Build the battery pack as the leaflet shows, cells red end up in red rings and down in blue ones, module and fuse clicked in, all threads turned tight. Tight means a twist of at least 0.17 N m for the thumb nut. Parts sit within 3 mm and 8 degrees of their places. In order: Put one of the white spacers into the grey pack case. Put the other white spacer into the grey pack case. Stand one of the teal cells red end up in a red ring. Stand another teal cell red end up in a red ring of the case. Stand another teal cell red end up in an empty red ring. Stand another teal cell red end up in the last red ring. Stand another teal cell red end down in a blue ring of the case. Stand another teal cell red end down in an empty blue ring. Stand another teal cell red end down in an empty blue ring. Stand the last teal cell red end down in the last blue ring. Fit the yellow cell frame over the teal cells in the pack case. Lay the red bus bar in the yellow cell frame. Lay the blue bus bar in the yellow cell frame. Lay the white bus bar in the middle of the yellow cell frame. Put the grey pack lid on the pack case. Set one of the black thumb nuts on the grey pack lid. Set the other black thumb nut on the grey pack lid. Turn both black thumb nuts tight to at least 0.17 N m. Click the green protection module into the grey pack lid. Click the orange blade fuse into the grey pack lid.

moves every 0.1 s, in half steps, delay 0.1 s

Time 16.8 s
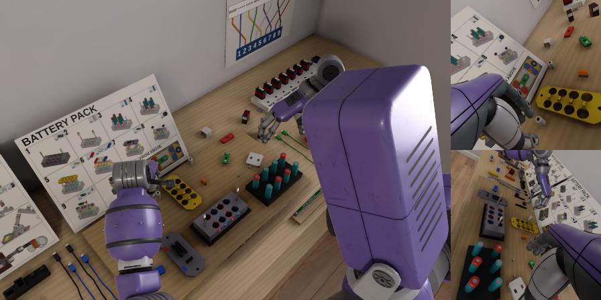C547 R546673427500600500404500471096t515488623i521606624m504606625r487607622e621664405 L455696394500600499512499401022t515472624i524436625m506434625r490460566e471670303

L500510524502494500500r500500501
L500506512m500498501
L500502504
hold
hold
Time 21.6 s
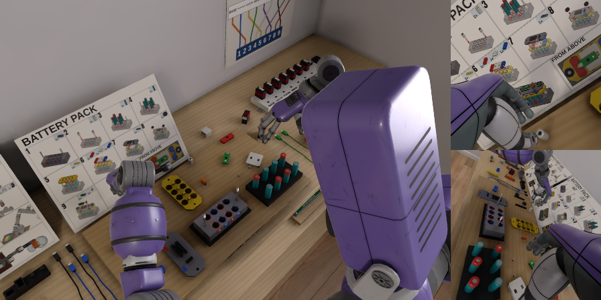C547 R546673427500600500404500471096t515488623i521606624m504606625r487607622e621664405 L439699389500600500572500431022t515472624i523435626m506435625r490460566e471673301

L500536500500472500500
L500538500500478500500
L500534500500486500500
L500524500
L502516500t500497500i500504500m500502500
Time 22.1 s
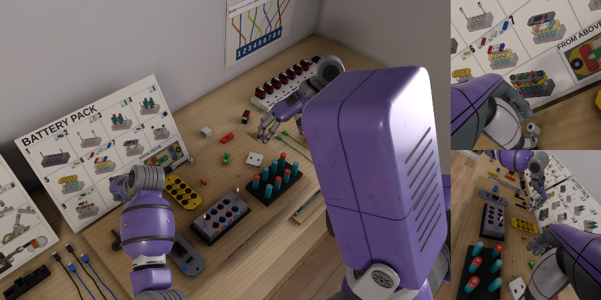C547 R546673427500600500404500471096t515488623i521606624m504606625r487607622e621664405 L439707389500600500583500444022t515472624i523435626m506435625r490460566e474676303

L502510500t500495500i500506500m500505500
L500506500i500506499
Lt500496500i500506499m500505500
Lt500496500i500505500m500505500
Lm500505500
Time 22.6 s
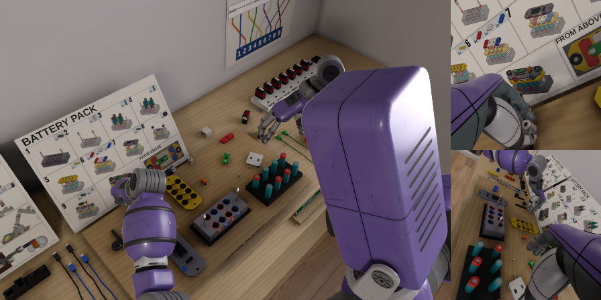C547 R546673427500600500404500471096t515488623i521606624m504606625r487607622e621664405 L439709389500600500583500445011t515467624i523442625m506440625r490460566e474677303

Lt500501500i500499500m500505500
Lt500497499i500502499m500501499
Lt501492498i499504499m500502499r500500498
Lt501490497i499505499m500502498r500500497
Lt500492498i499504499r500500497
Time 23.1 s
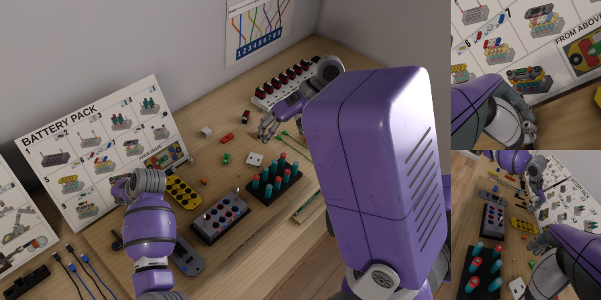C547 R546673427500600500404500471096t515488623i521606624m504606625r487607622e621664405 L439709389500600500583500445007t515465624i524444626m507443625r490460565e474677303

Lr500500497
Li499505498r500500497
L500498500t501492498r500500497
L502488500500502500500r500499497
L508472498500506500500m499504498r500499497
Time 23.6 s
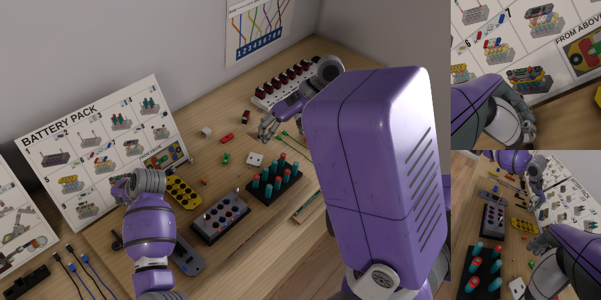C547 R546673427500600500404500471096t515488623i521606624m504606625r487607622e621664405 L439709389500600500583500445007t515465624i523444625m507443625r490460561e474677303

L528454490500514500500t501491497r500499497
L550442480500522500500r500499498
L570440472500526500500t502490497i499505498
L584446468500528500500i499506498r500499499e486502472
L592450464498530498500r500499499
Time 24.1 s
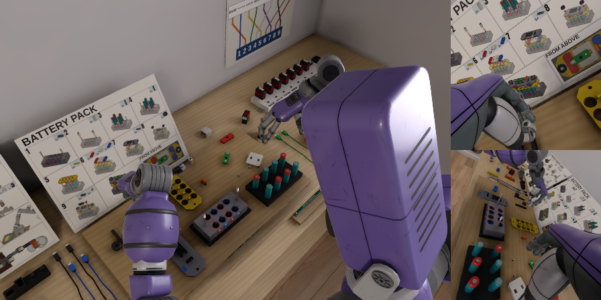C547 R546673427500600500404500471096t515488623i521606624m504606625r487607622e621664405 L451696385500600500573501432006t515464624i524444625m506443625r490458557e471677297

L592454464498530498500t501490497
L592454466498530498500
L592454464498530498500
L590456466498530498500
L588460466498530498500e492484502
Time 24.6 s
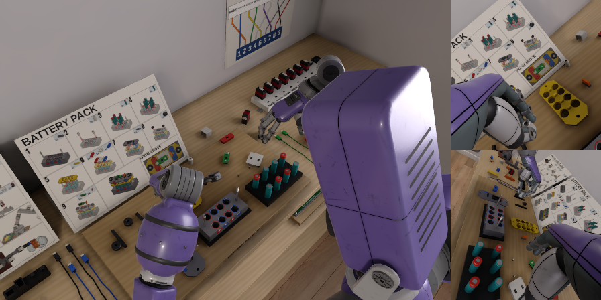C547 R546673427500600500404500471096t515488623i521606624m504606625r487607622e621664405 L475684376500600500553500415005t515464624i524444625m506443625r490457556e470677295

L580472470500526500500e482472496
L566490474500520500500e478468488
L544510484498514498500e486486486
L520520494498508498500
L506524498
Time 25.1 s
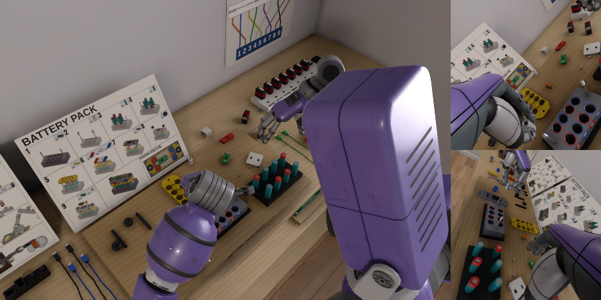C547 R546673427500600500404500471096t515488623i521606624m504606625r487607622e621664405 L491681370499600500536500407005t515464624i524444625m506443625r490457556e467673293

L500518500500502498500
L500510500
hold
L500500500
hold
hold
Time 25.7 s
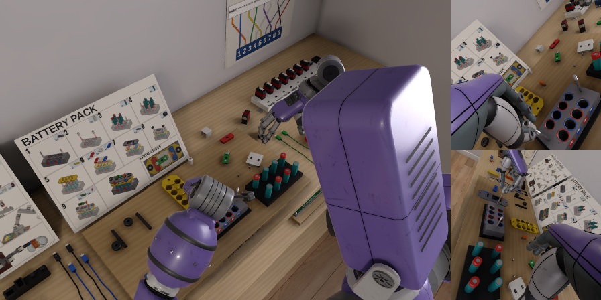C547 R546673427500600500404500471096t515488623i521606624m504606625r487607622e621664405 L491684370500600500535500406005t515464624i524444625m506443625r490457556e467675291

L500502500502500498500
L500504498506500496500
L500506498508500496500
L500506498508500496500
L500508498t500490497i498507497m500504499
L500508500
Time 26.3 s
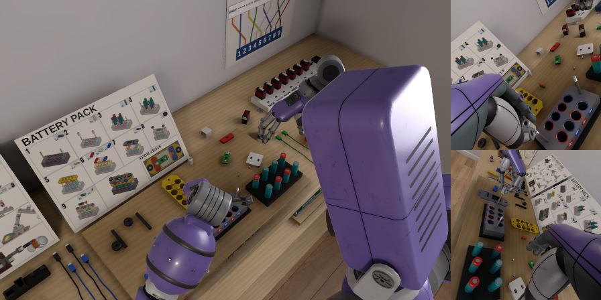C547 R546673427500600500404500471096t515488623i521606624m504606625r487607622e621664405 L492685370503600504535503406005t515464624i524444625m506443625r490457556e468677288

L500508500
L500510500
L500510500
L500512500
L500512500
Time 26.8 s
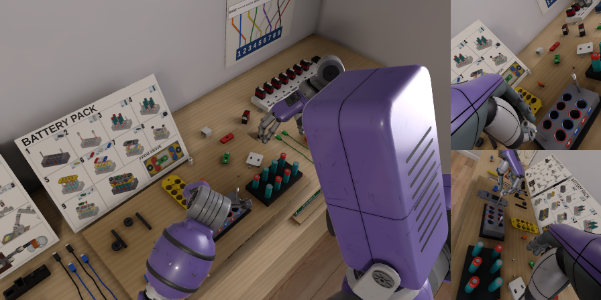C547 R546673427500600500404500471096t515488623i521606624m504606625r487607622e621664405 L492687370503600505535504406006t514464624i523445625m506443625r490457556e468678287

L500512500
L500512500
L500512500
L500512500
L500512500
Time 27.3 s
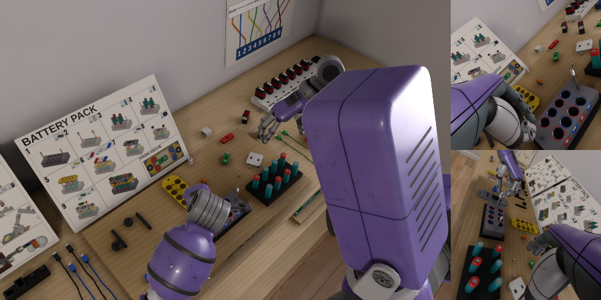C547 R546673427500600500404500471096t515488623i521606624m504606625r487607622e621664405 L492691370503600505535504406006t514464624i523444625m506443625r490457556e469680285

L500512500
L500512500
L500512500
L500512500
L500512500
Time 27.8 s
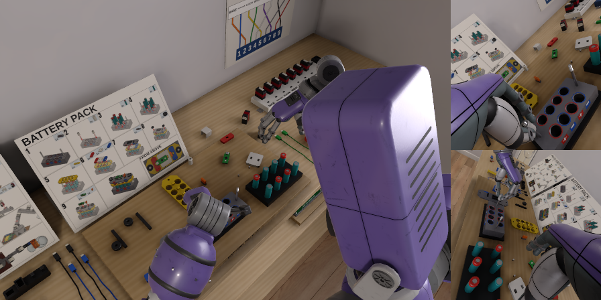C547 R546673427500600500404500471096t515488623i521606624m504606625r487607622e621664405 L492694370503600505535504406006t514464624i523444625m506443625r490457556e469682284

L500512500
L500512500
L500512500
L500510500t502490497i499506498
L500512498
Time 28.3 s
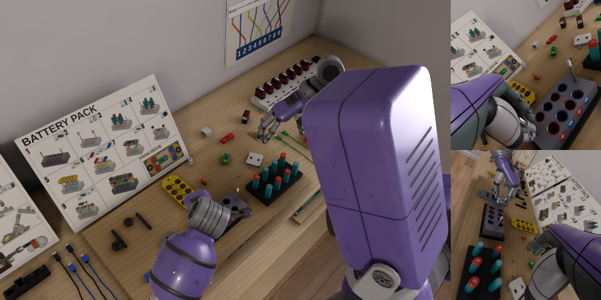C547 R546673427500600500404500471096t515488623i521606624m504606625r487607622e621664405 L492696370503600505535504406006t514464624i523445625m506443625r490457556e470683283

L500512498
L500512500
L500510502
L500510500
L500508500
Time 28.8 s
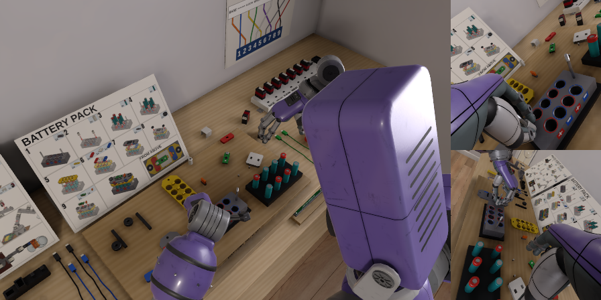C547 R546673427500600500404500471096t515488623i521606624m504606625r487607622e621664405 L492699370503600505535504406005t515464624i524444625m506443625r490457556e470684282

Lt501493498i499505498m500503498
L500502500t500498499i500502499m500501499
L500502500t500501500i500499500m500499500
Lt500501500i500498500m500499500
Lt500501500i500498500m500498500
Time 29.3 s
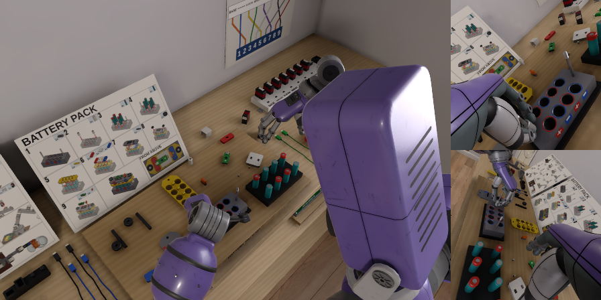C547 R546673427500600500404500471096t515488623i521606624m504606625r487607622e621664405 L492701370503600505535504406008t514466624i524443625m506442625r490457556e471684281

Lt500502500i500498500m500497500
Lt500505500i500495500m500494500r500501502
Lt500504500i500495500r500501505
Lt501502500r500503506
Lr500502506
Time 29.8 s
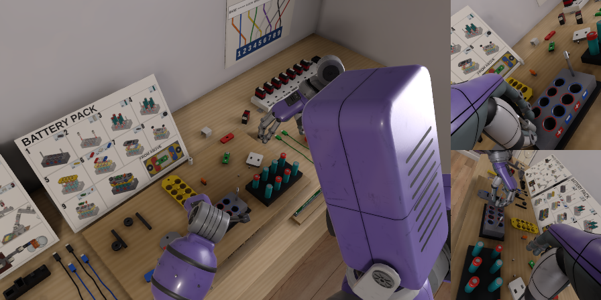C547 R546673427500600500404500471096t515488623i521606624m504606625r487607622e621664405 L492701370503600505535504406019t514470624i524437625m506436625r490458559e471684281

Rr500498500 Lr500501505
Ri501500500m501500500r500480501
Ri502500500r501448487 Lr500500502
Ri502500500m502500500r502439457
Rr502460448
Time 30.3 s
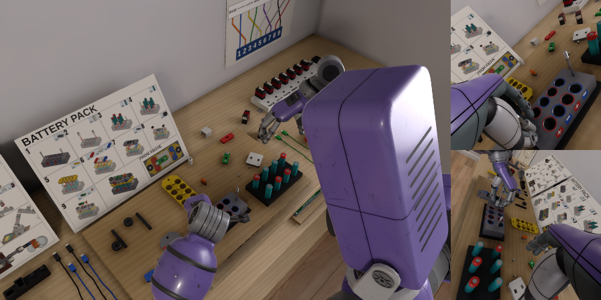C547 R546673427500600500404500471096t515488623i522605624m505606625r488580621e621664405 L492701370503600505535504406019t515470624i524437625m506436625r490460565e471684281

Rr502488462
Rr501498488
Rr500500495
R498500500t500503501i500494501m500497500 L500498500
R488504500500504500500t500508501i500489501m500492500 L500488500
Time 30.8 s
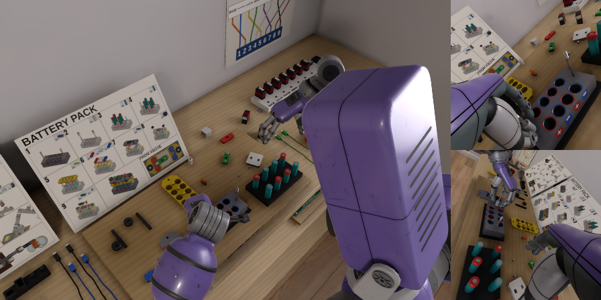C547 R546673427500600500404500471096t515488623i523605624m506606625r490540568e621664405 L492701370503600505535504406019t515470624i524437625m506436625r490460566e471684281

R472510502500510500500t500512501i501486501m500488500 L500470500500502500500
R448520504500518500500t500511500i501488500m500488500 L498442500500508500500
R426528506500526500500t500512500i500489500m500488500 L494420496500514500500
R410532506500532500500t500512500i500489500m500488500 L482412484498522502500
R402534506502536500500t500514500i500488500m500488500 L466414470496530502500
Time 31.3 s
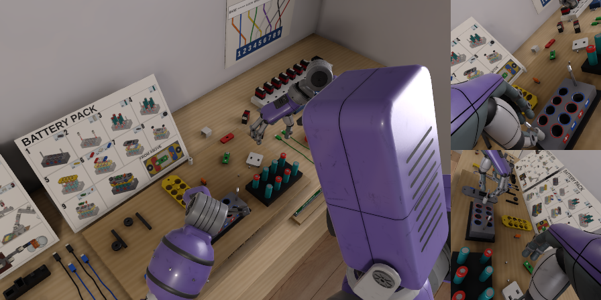C547 R536677428500600499401500483071t515503624i524587626m506591625r490540566e615666406 L491690370503600505530504405019t515470624i524437625m506436625r490460566e468680285

R400536506502538500500t500512500i500488500m500488500 L446434454496534502500
R400536506502538500500t500510500i500488500m500488500 L430460438498534502500
R400536506502538502500t500509500i500494500m500488500 L422480430498534502500
R402536506502536502500t500509500i500494500m500495500 L422490430498534502500
R400536506502538502500t500504500m500495500 L420492430498534502500
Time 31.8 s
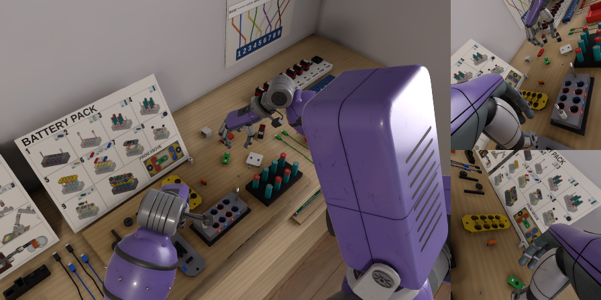C547 R511686429501600500401501516034t515521624i524569626m506571625r490540566e596671405 L477675357502600502502502400019t515470624i524437625m506436625r490460566e461670272

R398536506500538500500t500503500m500496500 L422494430498534502500
R408532506502534500500t500503499i500497499m500497499 L434496440498528502500
R418532506502530502500t501516496i499492498m500493497r500500498 L446496452498524502500
R434526504502526502500t500501500i500499500m500499500r500500499 L462498466498516502500
R448520504502520500500t501508498i499496499m500495499r500500498 L476498478498510502500
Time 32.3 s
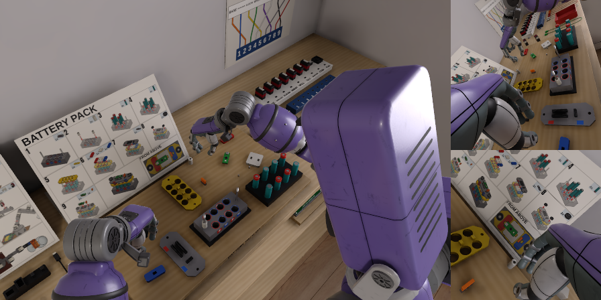C547 R485695430500600499412500547013t516534623i523561624m506563624r490540565e572672399 L458674339500600500473501404019t515470624i524437625m506436625r490460566e459665255

R466512504502512500500t499494502i500505501m500503502r500500501 L488500490
R480508502502508502500m500503501 L496498498500502500500
R490504500i501504501
R498502500500502500500
Rt500499500
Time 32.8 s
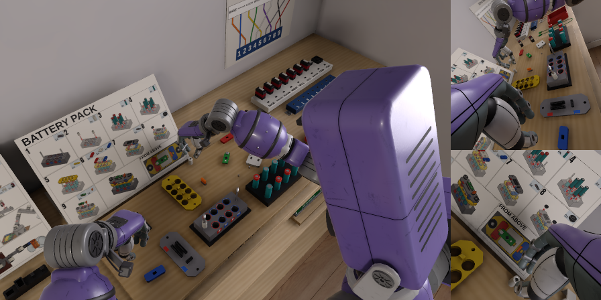C547 R478698431500600500416500555021t515529624i524565625m506565625r490540566e567671397 L456673337500600500470500405019t515470624i524437625m506436625r490460566e459665255

hold
R500502500
R498508504
R498518508
R496530512
